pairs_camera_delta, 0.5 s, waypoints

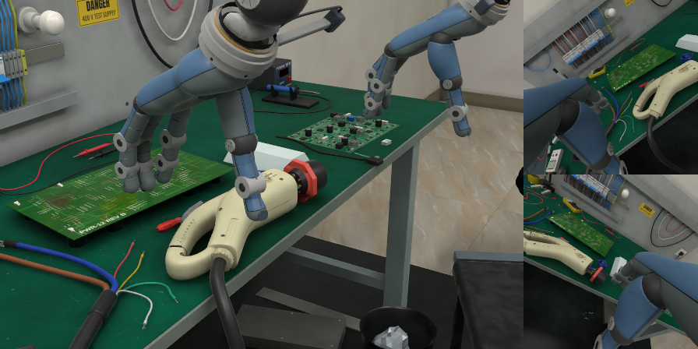R 286 -110 1241, 2 92 39, -77 -23 59, 154, tips 26 -17 196, 37 167 199, 7 168 200, -22 168 194. L -79 17 906, 2 92 39, 77 23 -59, 154, tips 26 17 196, 37 -167 198, 7 -168 200, -22 -169 194. Camera 600, -2 -92 -39

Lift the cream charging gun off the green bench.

R: position x=-4 y=+0 z=-5 rotation rx=+2.6 ry=-3.9 rz=+3.7 grip=-19 thumb thumb_x=+0 thumb_y=+11 thumb_z=+2 index index_x=+0 index_y=-10 index_z=+2 middle middle_x=+0 middle_y=-14 middle_z=+0 ring ring_x=+0 ring_y=-15 ring_z=+0 | L: position x=-2 y=-3 z=+33 rotation rx=+1.1 ry=-3.3 rz=-1.7 grip=-6 thumb thumb_x=+0 thumb_y=-7 thumb_z=+1 index index_x=+0 index_y=+6 index_z=+1 middle middle_x=+0 middle_y=+6 middle_z=+0 ring ring_x=+0 ring_y=+7 ring_z=+0
